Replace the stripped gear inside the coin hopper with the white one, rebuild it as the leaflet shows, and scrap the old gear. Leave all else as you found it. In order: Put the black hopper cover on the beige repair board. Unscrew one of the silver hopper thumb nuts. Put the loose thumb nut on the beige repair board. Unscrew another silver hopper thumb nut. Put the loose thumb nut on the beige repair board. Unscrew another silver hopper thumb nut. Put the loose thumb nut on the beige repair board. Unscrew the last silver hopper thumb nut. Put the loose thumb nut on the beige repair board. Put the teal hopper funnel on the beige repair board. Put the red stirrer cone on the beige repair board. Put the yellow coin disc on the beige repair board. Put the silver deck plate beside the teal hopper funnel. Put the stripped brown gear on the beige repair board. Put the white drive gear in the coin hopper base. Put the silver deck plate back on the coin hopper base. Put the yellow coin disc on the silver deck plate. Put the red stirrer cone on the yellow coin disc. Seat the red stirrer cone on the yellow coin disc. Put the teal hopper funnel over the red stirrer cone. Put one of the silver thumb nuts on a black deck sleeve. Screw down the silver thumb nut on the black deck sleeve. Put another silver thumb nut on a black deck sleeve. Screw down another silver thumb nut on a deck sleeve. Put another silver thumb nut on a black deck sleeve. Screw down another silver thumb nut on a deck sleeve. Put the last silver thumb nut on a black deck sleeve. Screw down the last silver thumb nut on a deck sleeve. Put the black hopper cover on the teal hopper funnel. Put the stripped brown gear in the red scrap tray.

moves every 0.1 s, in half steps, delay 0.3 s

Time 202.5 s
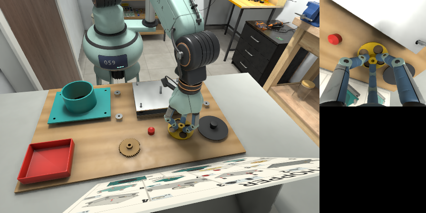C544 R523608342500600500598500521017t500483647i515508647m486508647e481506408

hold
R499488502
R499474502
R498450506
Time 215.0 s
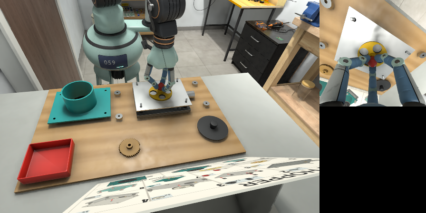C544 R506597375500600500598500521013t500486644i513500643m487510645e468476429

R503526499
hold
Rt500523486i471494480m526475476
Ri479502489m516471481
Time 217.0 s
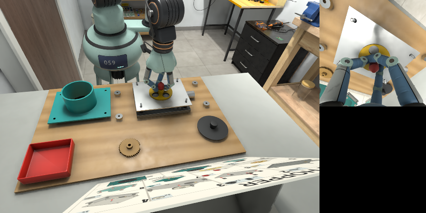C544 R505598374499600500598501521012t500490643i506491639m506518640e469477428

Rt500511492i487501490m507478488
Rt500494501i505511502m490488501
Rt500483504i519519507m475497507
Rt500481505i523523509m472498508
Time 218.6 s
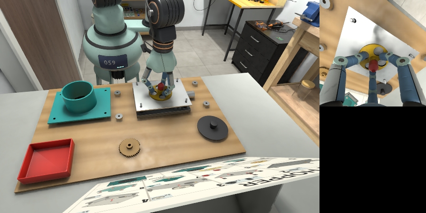C544 R505597374499600500598501521034t500474647i520513647m479512647e468476429

R401462480t500469499i529516499m472516499
R383488478t500479499i520511499
R377498476m490506499
R377500476
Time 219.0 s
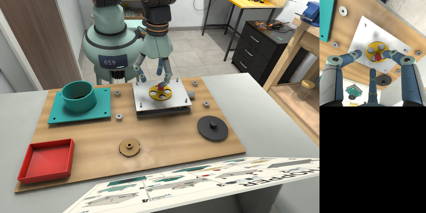C544 R499584373500600500598500521068t500457647i535521648m464521648e462471434

R377500476
R379502477
R380502475
R387506477
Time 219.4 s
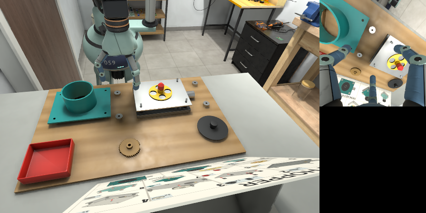C544 R469583367501600501598499521111t500436646i555532647m445532647e450468435

R415518484
R451526490
R478518495499500504500
hold
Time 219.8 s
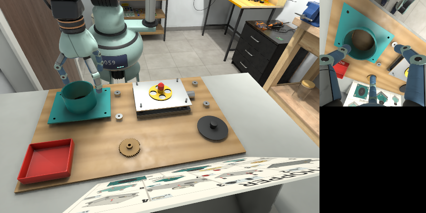C544 R447583363501600501598499521112t500436646i555532647m445532647e444469433

hold
hold
R498518499
R496538499
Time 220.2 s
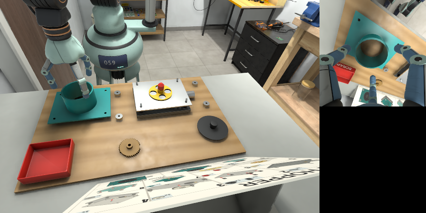C544 R440587362500600500598500521112t500436646i555532647m445532647e442470431

R496544499
R497540501
R499528502
R500518500
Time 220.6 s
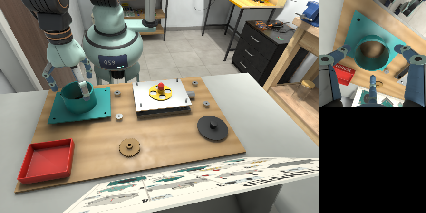C544 R439592362500600500598500521112t500436646i555532647m445532647e442472427

hold
hold
R500500500t500508500i496498500m504497500
hold
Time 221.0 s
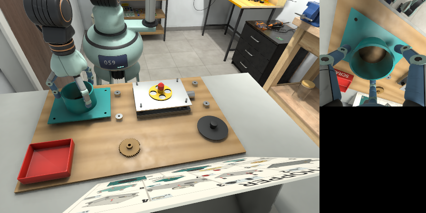C544 R439597362500600500598500521112t500436646i555532647m445532647e442474425

Ri496498500m504497500
Rt500501500i495497500m505497500
Rm505498500
Rt500501500i496497500m505498500
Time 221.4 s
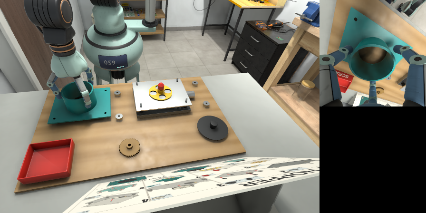C544 R439597362500600500598500521102t500443646i552530647m448530646e442474425

Rt500503500i495497500m505497500
Rt500504500i499500500m500499500
Rt500503500i495498500m505497500
Rt500510500i486492499m514492499
Rt500517499i477486496m524487496
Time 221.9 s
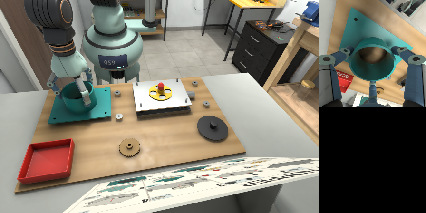C544 R439598362500600500598500521095t500444646i548527646m453527646e442474425

Rt500519499i475486496m525486496
hold
Rt500518498
Ri476486496
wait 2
R500486500
R502470501
R512442502
R528420505
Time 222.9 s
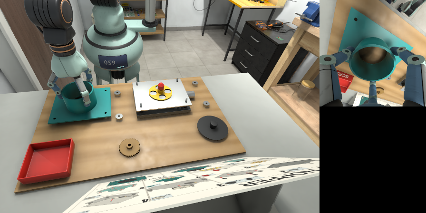C544 R439597362500600500598500521091t500445647i546526646m455526646e442474426

R558420511
R587436518501500498500
R607460521
R615482521
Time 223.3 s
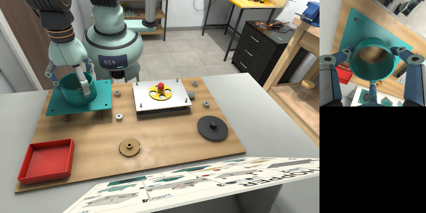C544 R444584362500600500598500521091t500445647i546526646m455526646e444468434

R620496521
R620498521
R619500523501502498500
R617504522
